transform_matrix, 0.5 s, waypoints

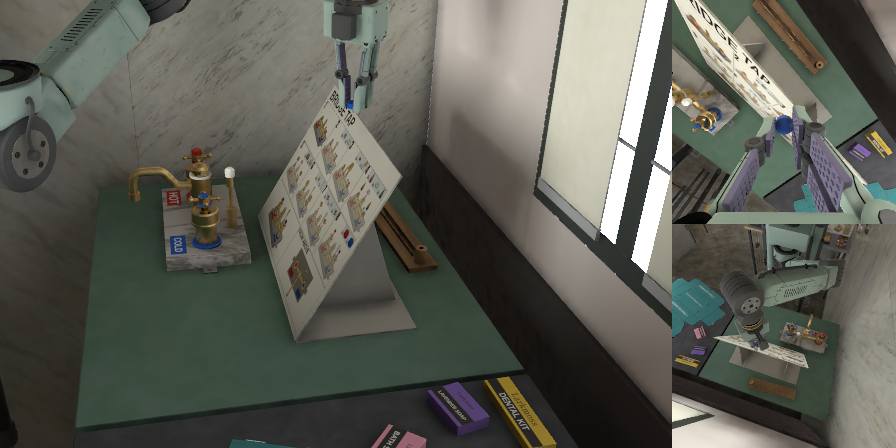R 742 37 1071, 1 1 -100, 73 -69 0, 18. Base. Camera 428 -1088 1456, 22 86 -46, 97 -24 2
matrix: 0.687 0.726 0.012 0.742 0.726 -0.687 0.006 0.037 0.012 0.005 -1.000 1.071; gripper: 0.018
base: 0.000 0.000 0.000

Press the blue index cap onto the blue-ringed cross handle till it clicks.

matrix: 0.675 0.738 0.001 0.584 0.738 -0.675 0.006 0.102 0.005 -0.004 -1.000 0.984; gripper: 0.009
